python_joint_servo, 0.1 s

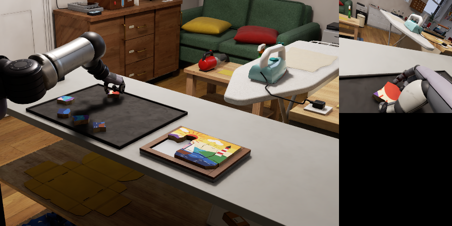R joints 102 17 46 63 -109 -56 134, 694 -149 868, 37 17 -91, 42 -91 0, 30, tips 13 9 105, 13 66 105, 6 36 62, -9 34 55. Torso joints 742. Base. Camera -913 -849 1522, 88 26 -39, 29 -96 3
arm.servo_j([1.773, 0.293, 0.810, 1.093, -1.899, -0.985, 2.335])
arm.gripper.move(0.030)
arm.move_thumb(0.013, 0.009, 0.105)
arm.move_index(0.013, 0.066, 0.105)
arm.move_middle(0.006, 0.036, 0.062)
arm.move_ring(-0.009, 0.034, 0.055)
torso.move(0.742)
base.move(0.000, 0.000, 0.000)

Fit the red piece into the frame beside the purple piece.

arm.servo_j([1.767, 0.289, 0.808, 1.087, -1.901, -0.982, 2.337])
arm.gripper.move(0.024)
arm.move_thumb(0.013, 0.013, 0.105)
arm.move_index(0.013, 0.061, 0.105)
